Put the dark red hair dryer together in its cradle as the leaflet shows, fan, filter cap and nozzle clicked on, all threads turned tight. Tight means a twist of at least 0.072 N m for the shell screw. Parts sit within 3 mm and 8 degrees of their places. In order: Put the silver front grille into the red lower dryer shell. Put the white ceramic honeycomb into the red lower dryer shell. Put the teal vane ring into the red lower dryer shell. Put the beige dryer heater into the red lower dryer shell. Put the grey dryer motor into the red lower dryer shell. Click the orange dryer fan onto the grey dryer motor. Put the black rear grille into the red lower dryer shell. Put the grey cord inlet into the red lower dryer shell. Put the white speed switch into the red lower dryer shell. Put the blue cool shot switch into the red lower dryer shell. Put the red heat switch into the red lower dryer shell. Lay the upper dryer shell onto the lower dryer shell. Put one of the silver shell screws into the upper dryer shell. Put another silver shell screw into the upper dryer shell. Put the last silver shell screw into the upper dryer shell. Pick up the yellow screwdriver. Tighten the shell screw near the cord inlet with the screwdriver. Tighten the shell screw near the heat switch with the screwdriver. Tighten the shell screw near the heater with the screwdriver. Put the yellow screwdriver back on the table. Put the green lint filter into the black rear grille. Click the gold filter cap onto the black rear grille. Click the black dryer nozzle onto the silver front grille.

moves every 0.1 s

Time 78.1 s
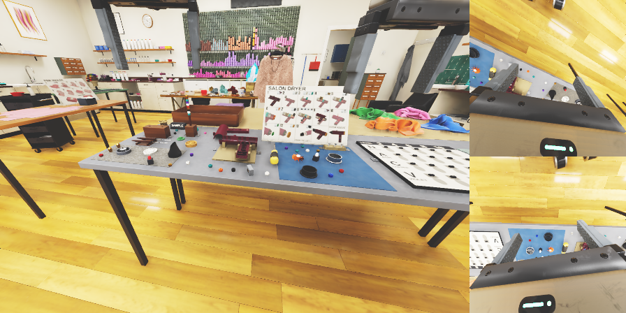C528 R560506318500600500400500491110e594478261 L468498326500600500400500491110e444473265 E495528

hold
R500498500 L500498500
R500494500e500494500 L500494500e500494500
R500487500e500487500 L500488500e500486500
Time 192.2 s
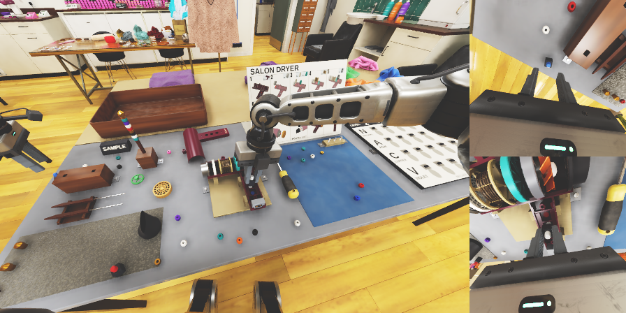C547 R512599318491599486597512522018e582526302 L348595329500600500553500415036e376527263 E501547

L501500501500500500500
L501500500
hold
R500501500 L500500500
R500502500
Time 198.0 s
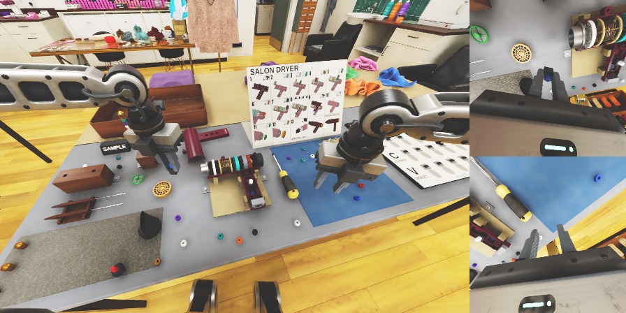C547 R559588306500600500596500473037e620519270 L461584317510599494598490486018e393516287 E501547

L563507494497486499500
L564507493498486498500
L564506493498486498500e552499528
L563506493498486499500e554500524
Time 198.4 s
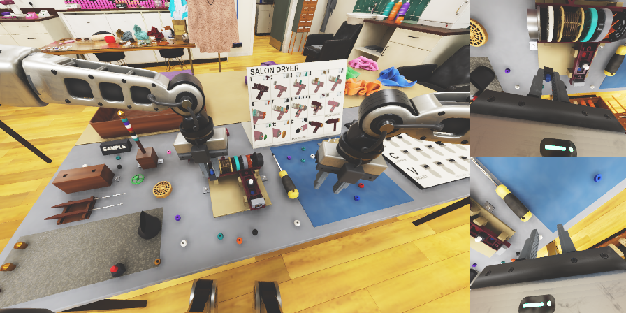C547 R559588306500600500596500473037e620519270 L488587315512599492599488506018e413516301 E501547

L561508494498487499500e553501519
L556510494498488499500
L539517496498491499500
L523522498499495499500
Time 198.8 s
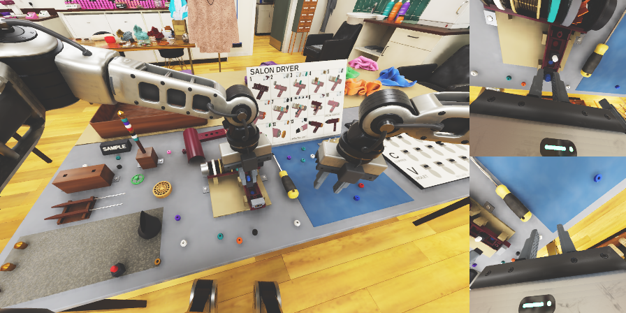C547 R559588306500600500596500473037e619519270 L511592312514599491597488523018e434518307 E501547

L508521500
L502515501
L499509500
hold
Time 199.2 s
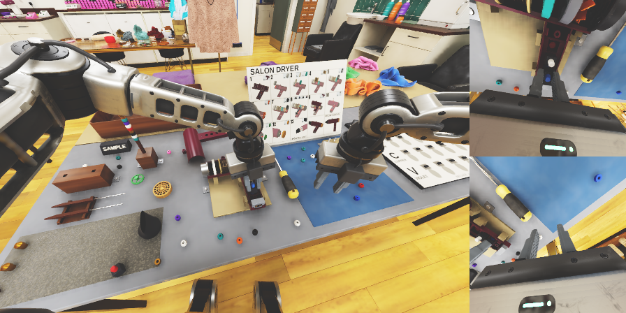C547 R559588306500600500596500473037e620519270 L513599312515598491596488525018e437522308 E501547

hold
L500499501
hold
L500500501
L500501500
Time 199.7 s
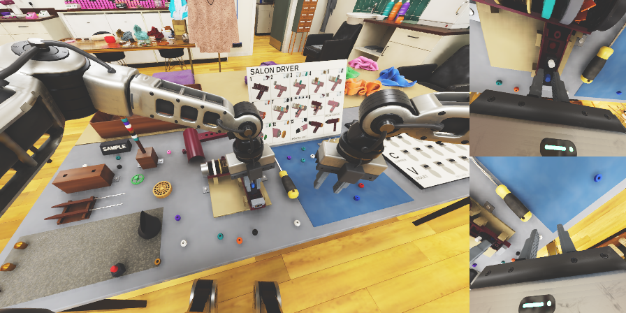C547 R559588306500600500596500473037e620519270 L513599312515598491596488525018e437522308 E501547

L500503500
L500504501
L499503502
L498502501
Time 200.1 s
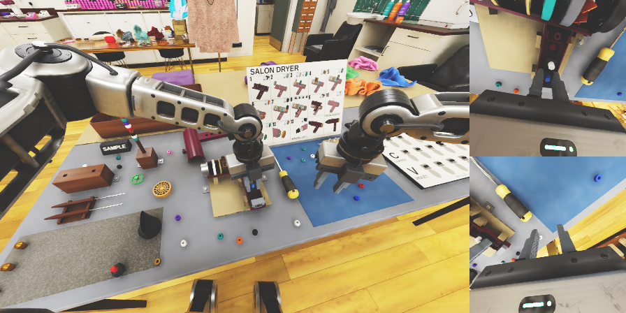C547 R559588306500600500596500473037e620519270 L513600313515598491596488525018e437523308 E501547

L498501501501500502500
L498501501503500504500
L500501501505500508500
L500502501506501510500
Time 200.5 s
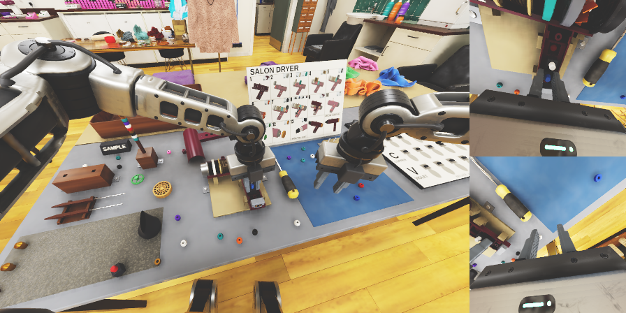C547 R559588306500600500596500473037e620519270 L513600313509599495597492524018e440521309 E501547

L501502501506501509500
L500501501504500505500
L500500501502500502500
hold
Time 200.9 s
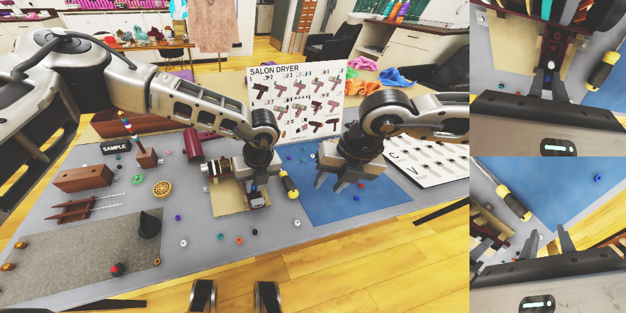C547 R559588306500600500596500473037e620519270 L513601312501600500597500523018e445519308 E501547

hold
L500501501
L500502501
L500503501
L500504501
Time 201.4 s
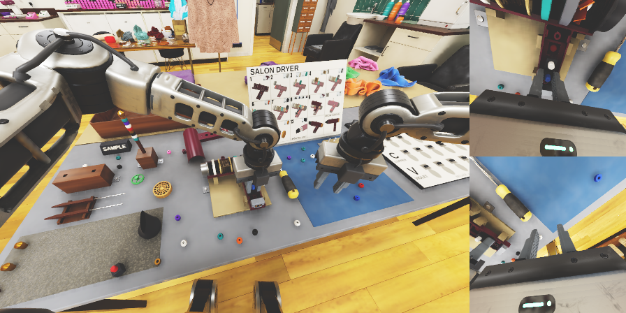C547 R559588306500600500596500473037e620519270 L513601312500600500597500523018e446520309 E501547

hold
L500501501500500500510
L500500501500500500509
hold
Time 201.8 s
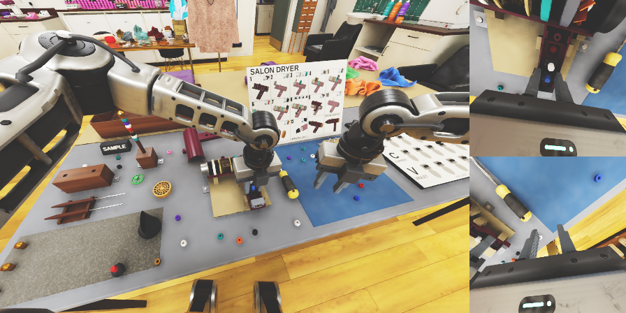C547 R559588306500600500596500473037e620519270 L513602313500600500597500523027e446520308 E501547

hold
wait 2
L500499500
L500494500
L500488500
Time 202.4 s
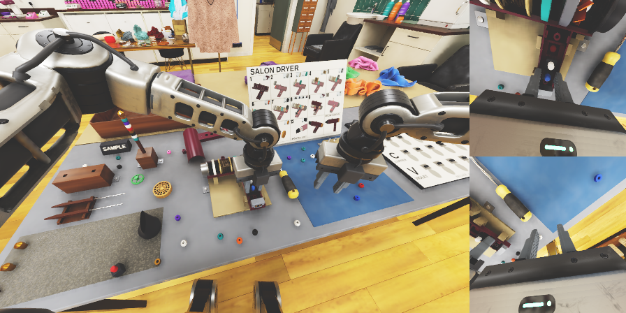C547 R559588306500600500596500473037e620519270 L513600313500600500597500523027e446520308 E501547

L500478500
L500470499
L500468500
L500473500
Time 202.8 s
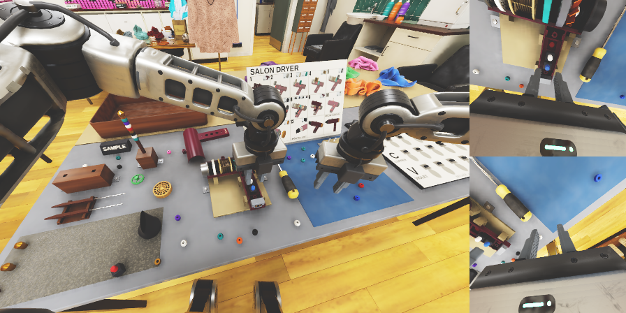C547 R559588306500600500596500473037e620519270 L513588313500600500597500523027e444514307 E501547

L500484500
hold
hold
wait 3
B500500505
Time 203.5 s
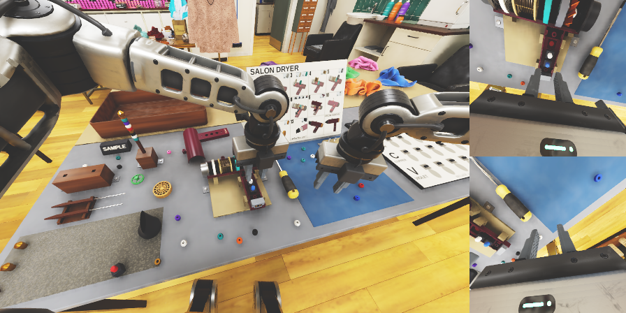C547 R559588306500600500596500473037e620519270 L513586313500600500597500523027e443512307 E501547

B499500513
B498500523
R499500500 L499500500 B498500532
B498500541
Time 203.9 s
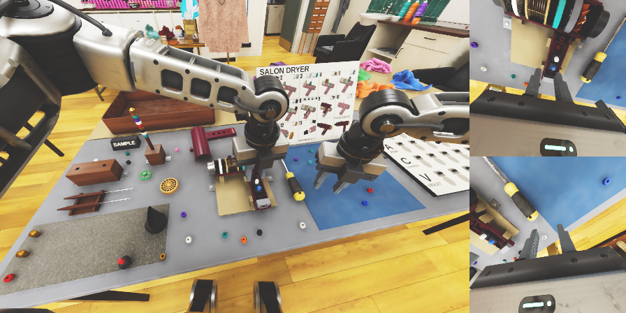C547 R559588306500600500596500473037e619519270 L513586313500600500597500523027e443512307 E501547

L499500500 B497500550
B497500557
B497500564
R500500500500499500500 B496500569
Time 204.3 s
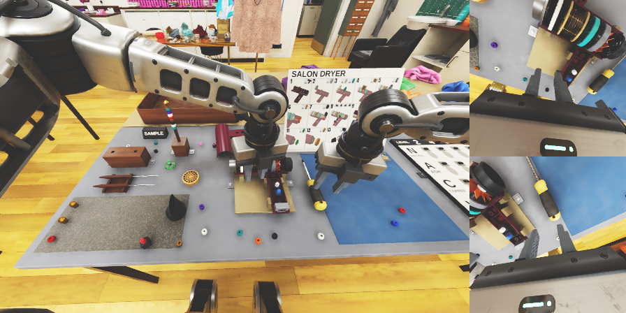C547 R559588306500600500596500473037e619519270 L513586312500600500597500523027e443512307 E501547

B495499574
R499500500 B495499578
B496500581
B496500582
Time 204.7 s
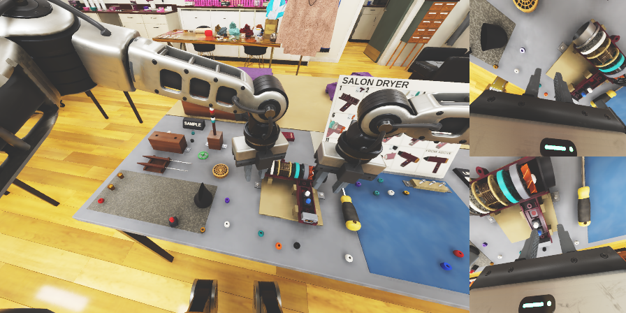C547 R559589306500600499597500474037e619519270 L513586312500600500597500523027e443512307 E501547

L499500500 B496500582
B495499582
B495499580
B495500577
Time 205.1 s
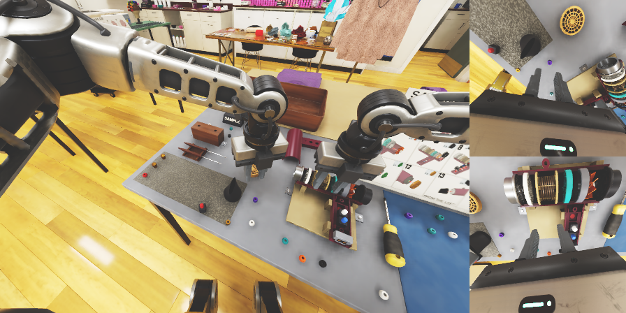C547 R559589306500600499597500474037e619519270 L513586312500600500597500523027e443512307 E501547

B496500573
B497500568
B497500562
B497500555
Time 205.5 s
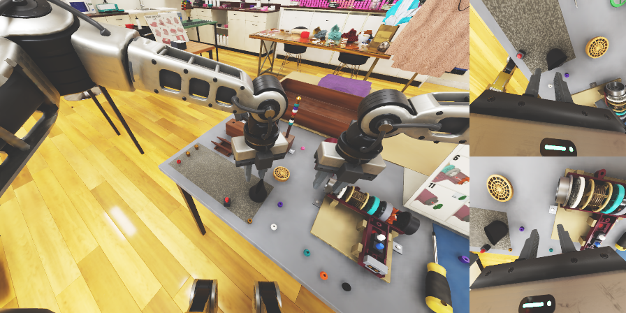C547 R559589306500600499597500474037e619519270 L513586312500600500597500523027e443512307 E501547

B497500547
R501500499 L501500500 B498500539
B498500530
B499500520
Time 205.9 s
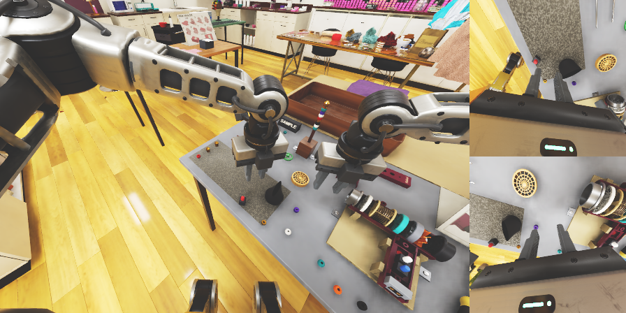C547 R559589306500600500597500474037e620519270 L513586312500600500597500523027e443512307 E501547

B499500510
R501500500500501500500 L501500500
hold
hold
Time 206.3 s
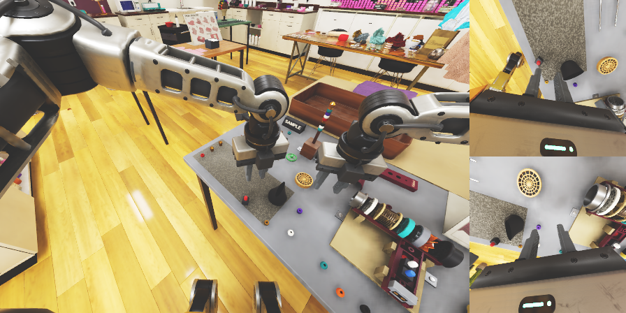C547 R559589306500600500596500473037e620519270 L513586313500600500597500523027e443512307 E501547

hold
E498500
E484500
E458500
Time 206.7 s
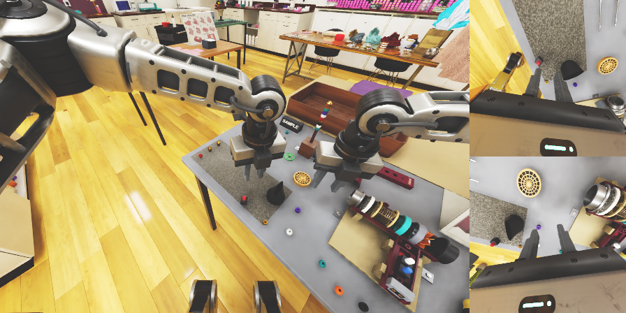C547 R557589308500600500597500476037e618519274 L510586313500600500597500526027e441512305 E500547

E424500
E392500
E368500
E355500
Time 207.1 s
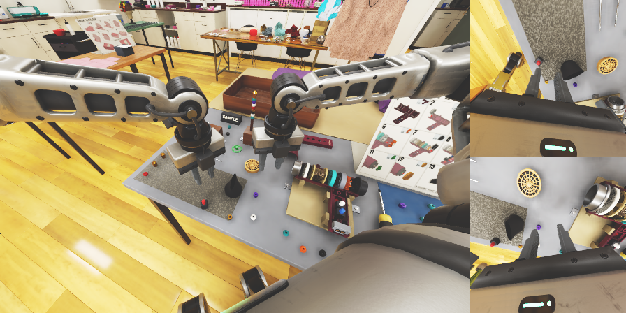C547 R517589325500600500598500521037e588519321 L474586309500600500575500566027e415512272 E474547

E355500
E367500
E391500
E424500
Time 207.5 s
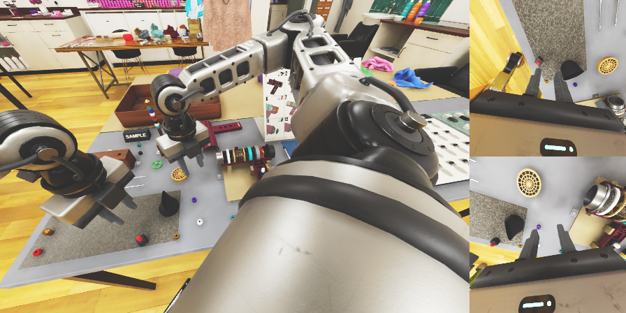C547 R466589320500600500572500569037e528519354 L437586284500600500530500595027e406512221 E442547

hold
hold
hold
hold
hold
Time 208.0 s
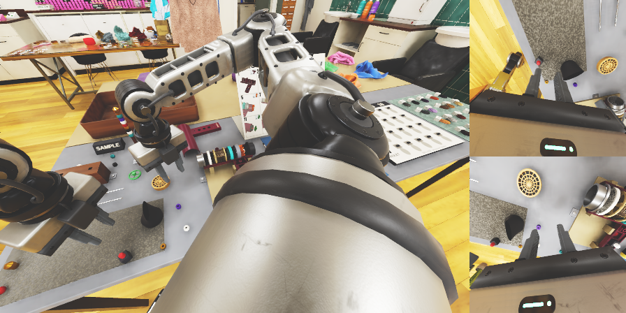C547 R457589316500600500565500576037e515519356 L432586277500600500520500598027e407512212 E436547

hold
hold
R495501491 L496500491
R489503479 L490500480
R480505463 L481500464
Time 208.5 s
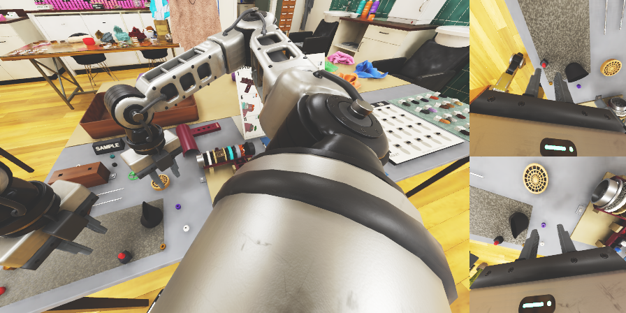C547 R454589310500600500565500576037e510519355 L429586271500600500520500598027e406511208 E436547

R474507452 L475500452
R471508445e436497477 L472500445
R471508443e437497470 L472500443
R471507443 L473500444
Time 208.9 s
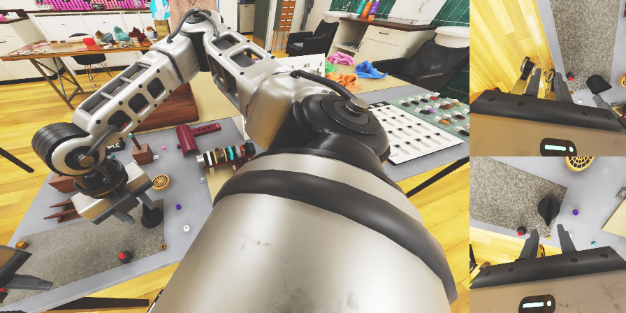C547 R442593287501600500565499576037e485518345 L418586248500600501520499598027e401511183 E436547

R472507446 L475500447
R478506458 L480500459
R486504473500500501500 L487500473
R493502488 L493500488
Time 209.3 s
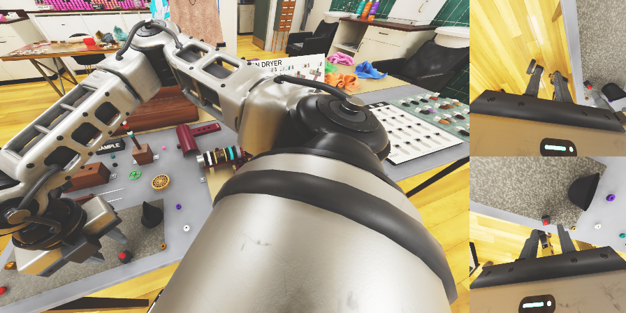C547 R434595271500600500565499576037e468520332 L410586232500600501520499598027e403513163 E436547

hold
L500500500
hold
hold
hold
